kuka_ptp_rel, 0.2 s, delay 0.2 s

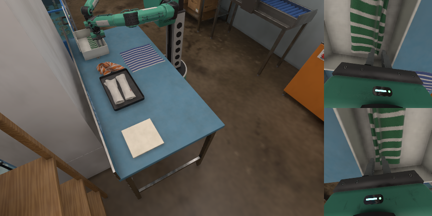R joints 97 29 -105 80 -82 79 -41, 684 -166 58, 0 0 -100, 100 1 0, 22. L joints 101 16 -112 75 105 -74 -35, 683 55 61, 0 -1 -100, -100 1 0, 20. Torso joints 537. Base. Camera 854 1535 967, -28 -53 -80, -88 48 -1

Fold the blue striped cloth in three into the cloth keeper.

R: PTP_REL {A1 1.26, A2 -0.47, A3 0.55, A4 -0.90, A5 0.95, A6 1.88, A7 -0.48}
R: GRIP(25.7)
L: PTP_REL {A1 1.19, A2 -0.06, A3 0.67, A4 -0.60, A5 0.91, A6 -1.49, A7 -0.55}
L: GRIP(24.5)
